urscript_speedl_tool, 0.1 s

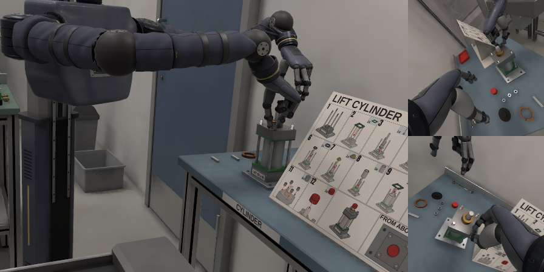R 203 258 1141, -5 99 13, 93 0 37, 1, tips 15 35 124, 16 58 125, 7 45 62, -10 43 56, -22 42 50. L 272 211 1356, 0 100 0, -46 0 89, 90, tips 15 6 124, 24 -99 125, 7 -99 125, -10 -40 66, -22 -39 59. Base. Camera 427, 2 26 97, 100 -9 0

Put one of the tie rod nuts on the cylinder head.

speedl(in_tool([-0.002, 0.000, 0.003, -0.30, 0.22, 1.56]), a=5) # right
rq_move(255) # right
set_thumb([0.000, 0.000, 0.000]) # right
set_index([0.000, 0.000, 0.000]) # right
set_middle([0.000, 0.000, 0.000]) # right
set_ring([0.000, 0.000, 0.000]) # right
set_little([0.000, 0.000, 0.000]) # right
speedl(in_tool([0.000, 0.000, 0.000, 0.00, 0.00, 0.00]), a=5) # left
rq_move(16) # left
set_thumb([0.000, 0.000, 0.000]) # left
set_index([0.000, 0.000, 0.000]) # left
set_middle([0.000, 0.000, 0.000]) # left
set_ring([0.000, 0.000, 0.000]) # left
set_little([0.000, 0.000, 0.000]) # left
set_base([0.000, 0.000, 0.00])
